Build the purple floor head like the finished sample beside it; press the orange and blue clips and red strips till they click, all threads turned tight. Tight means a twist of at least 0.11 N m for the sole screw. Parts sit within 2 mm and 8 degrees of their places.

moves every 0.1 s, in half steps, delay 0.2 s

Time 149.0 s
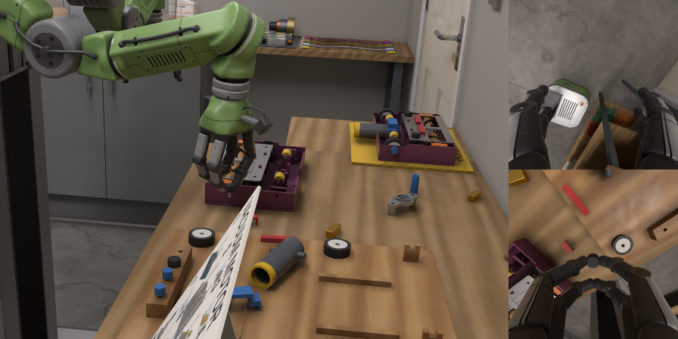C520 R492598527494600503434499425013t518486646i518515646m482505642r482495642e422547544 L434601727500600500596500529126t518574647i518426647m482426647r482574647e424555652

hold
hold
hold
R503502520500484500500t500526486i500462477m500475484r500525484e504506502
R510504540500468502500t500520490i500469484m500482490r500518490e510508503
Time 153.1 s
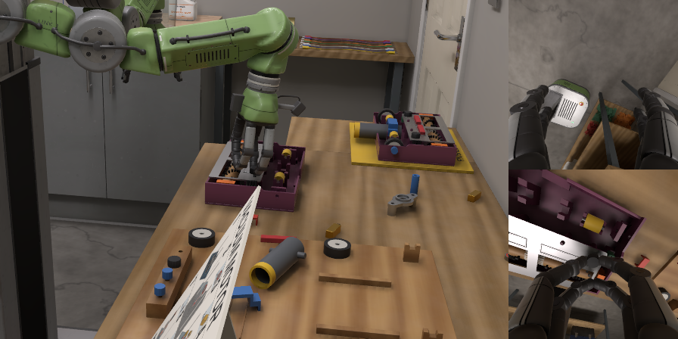C520 R502605563485599496529500404014t519485646i518515646m482506643r482495643e436546551 L434601727500600500596500529126t518574647i518426647m482426647r482574647e424556653

R498506498i502477490
Ri502477489
Rt500517492i502475487m500487493r500513493
Rt500521490i502470484m500483490r500517490
Rt500517492i502475488m500487493r500513493
R498502500500504500500t500522489i502469483m500481489r500519489
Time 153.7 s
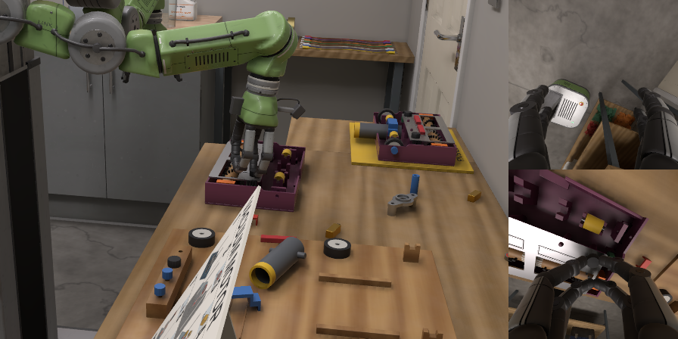C520 R502606563486599496529500404013t518485646i518515646m482505642r482495642e436546551 L434601727500600500596500529126t518574647i518426647m482426647r482574647e424556653

R498502502500524500500t500525487i502465480m500477486r500523486
R498502506500550500500t500528485i502461476m500473483r500527483
R498502508500582500500t500530482i502458472m500470479r500530479
R501502512500604500500t500531481i502456470m500469478r500531477
R503502512500616502500i502456470
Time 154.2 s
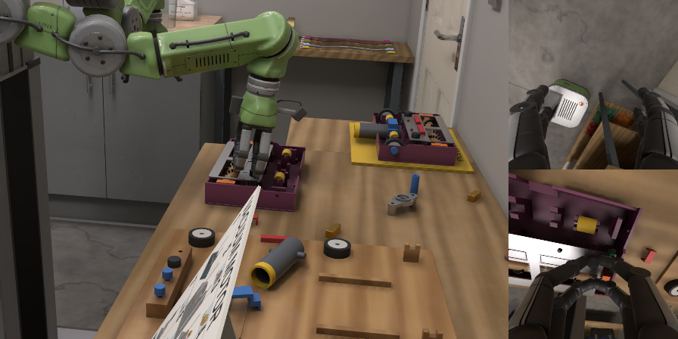C520 R502606565486599501494500400012t518486646i518515646m482505642r482495642e436549551 L434601727500600500596500529126t518574647i518426647m482426647r482574647e424556653

R505500510502618500500i502456470
R508500508502618500500i502456470
R508500508500618500500i502456470
R510500505500618500500i502456470
R512502501502616500500i502456470
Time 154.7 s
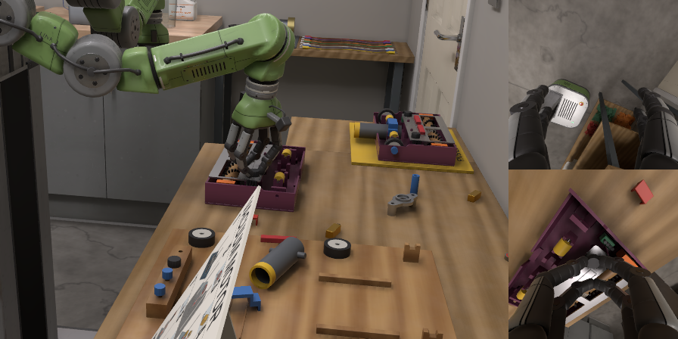C520 R505606568494599513409500459012t518486646i518515646m482505642r482495642e433558549 L434601727500600500596500529126t518574647i518426647m482426647r482574647e424556653

R512500499502616500500i502456470
R512500495500618500500i502456470
R512500493500618500500i502456470
R510500491500618500500i502456470
R507500490500616500500i502456470
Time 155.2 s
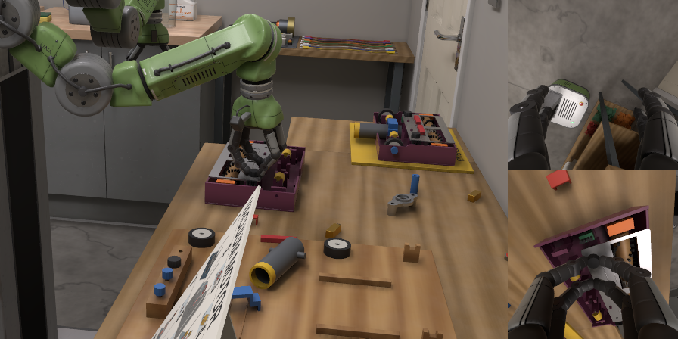C520 R508606567509599512421500562012t518487646i518515646m482505642r482495642e430566549 L434601727500600500596500529126t518574647i518426647m482426647r482574647e424556653

R505500488500616500500i502456470
R501500486500618500500i502456470
R499500486500618500500i502456470
R497500486500618500500i502456470
R493500488500616498500i502456470
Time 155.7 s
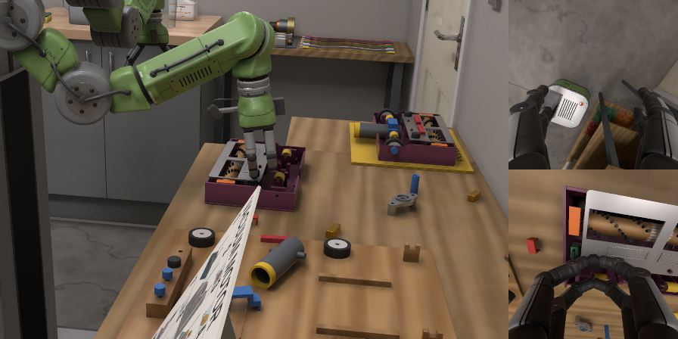C520 R510606564514599497518500598012t518486646i518515646m482505642r482495642e429569550 L434601727500600500596500529126t518574647i518426647m482426647r482574647e424556653

R491500488500618500500i502456470
R489500491500618500500i502456470
R488500493500618500500i502456470
R488500495500616500500t500531482i502456470
R486500499500616502500i502456470
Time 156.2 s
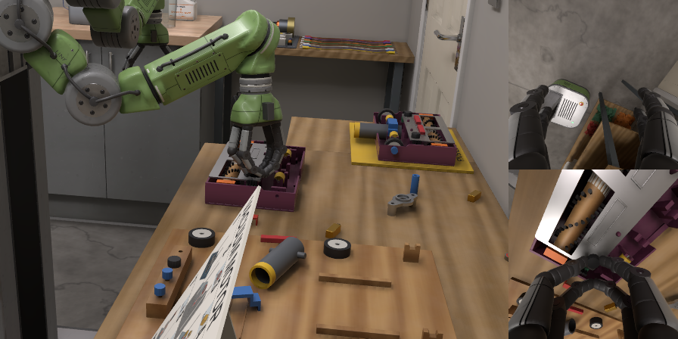C520 R507606561505599486596500529012t518486646i518515646m482505642r482495642e434569552 L434601727500600500596500529126t518574647i518426647m482426647r482574647e424556653

R486500501500610500500i502456470
R490500501500570500500i502456469
R496500498i502456470
R498500498500504500500i502456469
Ri502456470
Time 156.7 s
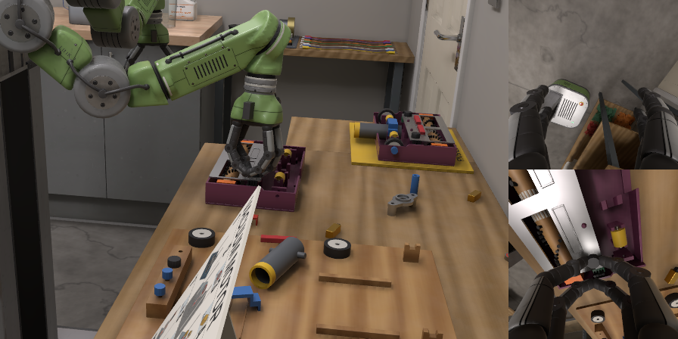C520 R504606561494599487590500457012t518486646i518515646m482505642r482495642e436566552 L434601727500600500596500529126t518574647i518426647m482426647r482574647e424556653

Ri502456469
Ri502456469
Ri502456469
Rt500516493i502475488m500483491r500517491
R498496498t499500500i500499500m500499500r500501500
R500494496500488500500t500499500i500501500m500501500r500499500
R502496494502466500500t500499500i500501500m500501500r500499500
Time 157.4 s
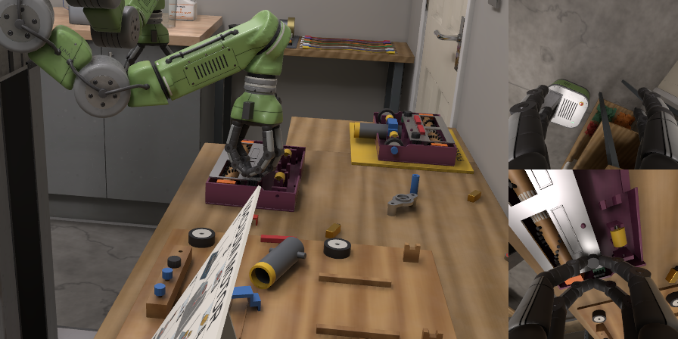C520 R504606561494599486590500457014t518485646i518516647m482506643r482495643e436566552 L434601727500600500596500529126t518574647i518426647m482426647r482574647e424556653

R506496494502436500500t500499499i500501499m500501499r500499499
R510498495502410500500t500499499i500502499m500502499r500498499
R512498499500394500500t500496500i500504500m500508502r500492502
R512500501500390500500t500495500m500510503r500490503
R510500505500390500500t500497500m500510503r500490503
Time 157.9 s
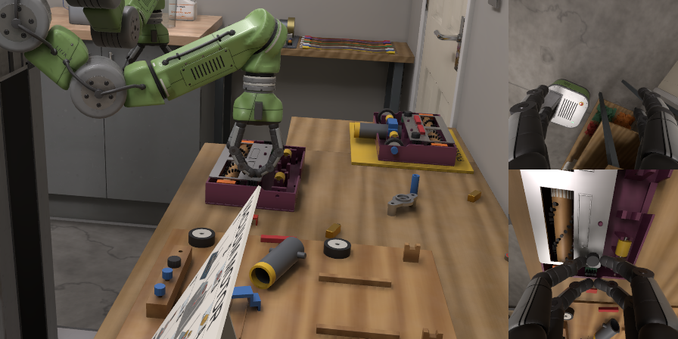C520 R507605560502599486598500520021t518482646i518519646m482509643r482491643e434566552 L434601727500600500596500529126t518574647i518426647m482426647r482574647e424556653

R508498508502390500500t500499500i500501500m500507502r500493502
R507498510502390500500
R505500512500388498500r500497501
R503500512500390498500
R501500512500390500500
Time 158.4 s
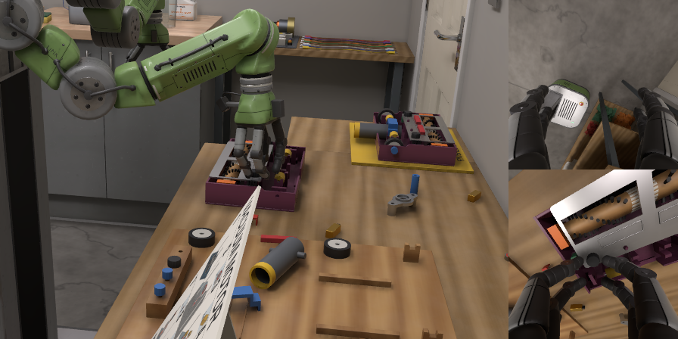C520 R510606563513599495532500595026t518479646i518521646m482520646r482480646e430566550 L434601727500600500596500529126t518574647i518426647m482426647r482574647e424556653

R497498512500390500500
R495498512500388500500m500501500
R491500511500388500500
R489500511500390500500
R486498507500390500500
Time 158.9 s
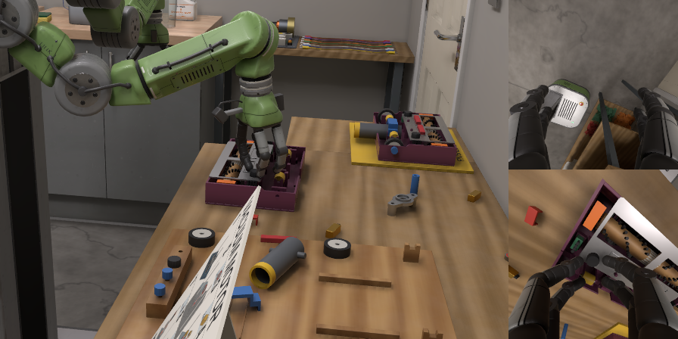C520 R509606567510599509435500576026t518479646i518521646m482521646r482479646e430564550 L434601727500600500596500529126t518574647i518426647m482426647r482574647e424556653

R486498505500388500500
R484498503500388500500
R484500499500388500500
R484500495502388500500
R486498493502388500500
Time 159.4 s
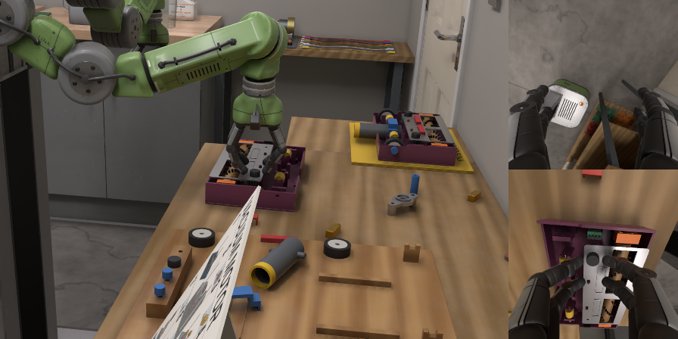C520 R505606569497599513401500483026t518479646i518521646m482521646r482479646e432558550 L434601727500600500596500529126t518574647i518426647m482426647r482574647e424556653

R487498491500390500500
R487500489500390500500
R489500487500388500500
R493498484500388498500
R497498484500388498500
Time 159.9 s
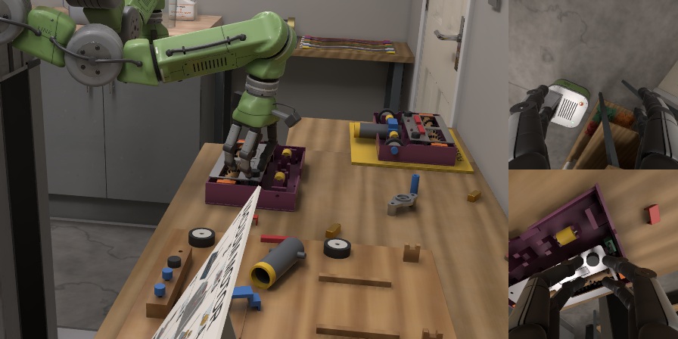C520 R502606566487599505464500407026t518479646i518521646m482521646r482479646e435550550 L434601727500600500596500529126t518574647i518426647m482426647r482574647e424556653

R499500486500388500500
R501500488500414500500
R500500494500458500500
hold
hold
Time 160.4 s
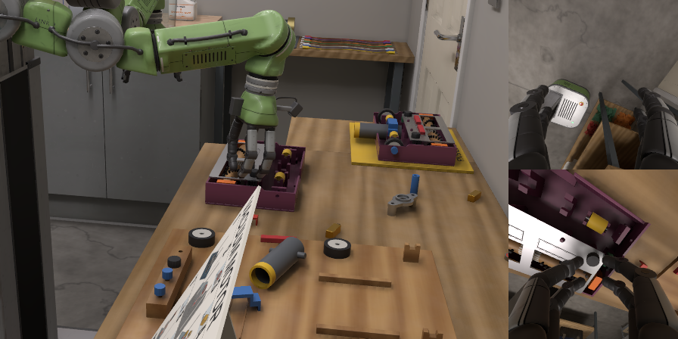C520 R502606563487599494543500410026t518479646i518521646m482521646r482479646e435545551 L434601727500600500596500529126t518574647i518426647m482426647r482574647e424556653

hold
hold
R500498496t501500501
hold
hold
hold
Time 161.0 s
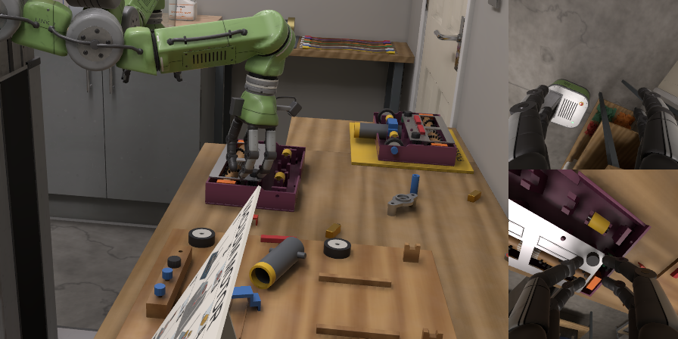C520 R502606562487599494543500410026t519479647i518521646m482521646r482479646e435545551 L434601727500600500596500529126t518574647i518426647m482426647r482574647e424556653

R498502500t499504499i500498500m500498500r500503500
Rt499506499i500492500m500493500r500508500
R500502500t500506500i500490500m500490500r500510500
R500500500500504500500t500504500i500495500m500496500r500505500
R498500502500522500500t500499500i500501500m500496500r500504500
R496500504500548500500t500507497i500489496m500493497r500508496
R496500508500578500500t500519491i500471486m500475487r500525486
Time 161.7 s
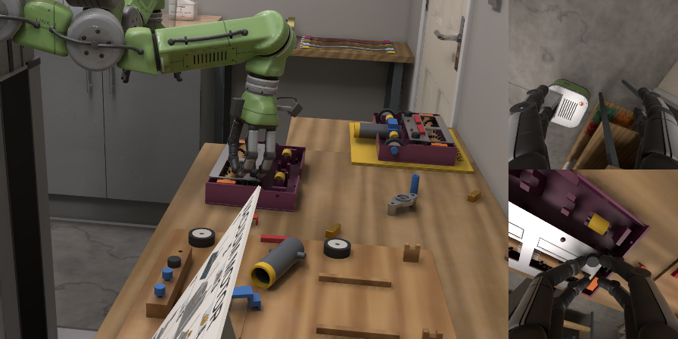C520 R502606563487599495537500407017t518483647i518517647m482514646r482487647e435545551 L434601727500600500596500529126t518574647i518426647m482426647r482574647e424556653

R499500512500600500500t500530483i500458473m500463475r500537474
R501500514500608500500t500532481i500456469m500465475r500534475
R503498514500610500500
R505498512500612500500m500467476
R507498510500612498500t500530482
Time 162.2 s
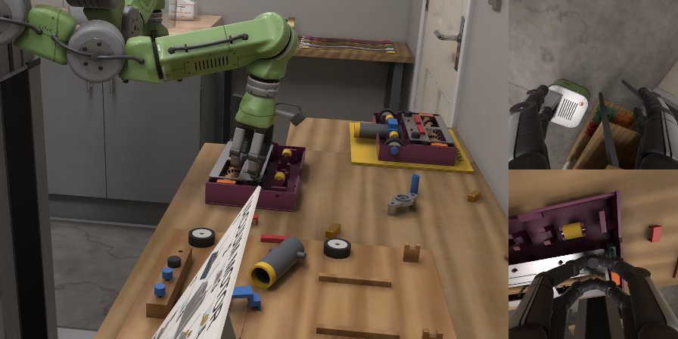C520 R503606566487599506452499412012t518486645i518514646m482505643r482496642e435552550 L434601727500600500596500529126t518574647i518426647m482426647r482574647e424556653

R508498508500610498500
R510498507502612500500
R512498503502612500500
R514498499500610500500
R514498495498612500500
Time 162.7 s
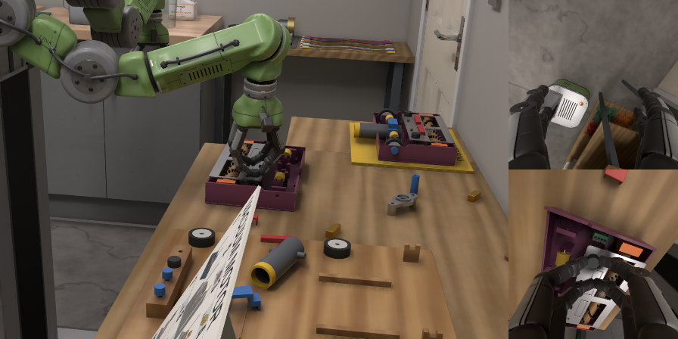C520 R506606569499599514400500497012t518486645i518514646m482505643r482496642e432560549 L434601727500600500596500529126t518574647i518426647m482426647r482574647e424556653

R512498493500612500500
R510498491500612498500
R507498488500612500500
R505498486500612500500
R503498486500612500500
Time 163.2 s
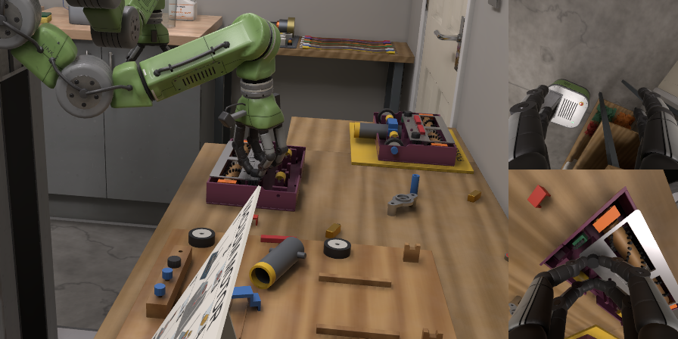C520 R510606567512599508447500585012t518486645i518514646m482505643r482496642e430566550 L434601727500600500596500529126t518574647i518426647m482426647r482574647e424556653

R499498484500612500500
R497498484500610500500
R495498484500612500500
R491498486500612500500
R489498489500612500500
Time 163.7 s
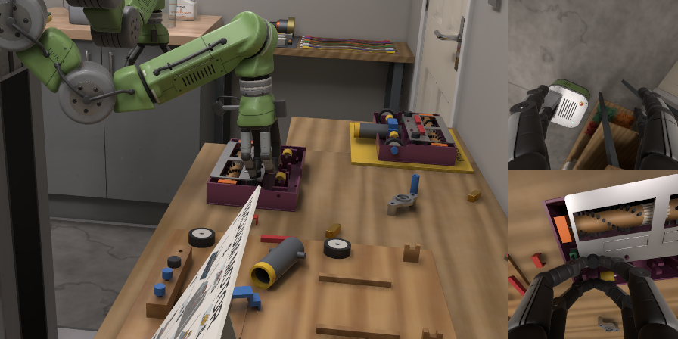C520 R510606563512599494546500589012t518486645i518514646m482505643r482496642e431569551 L434601727500600500596500529126t518574647i518426647m482426647r482574647e424556653

R487498491500610500500
R484498493500610500500e516490505
R484498495500612502500
R484498499500612500500
R484498501500604500500
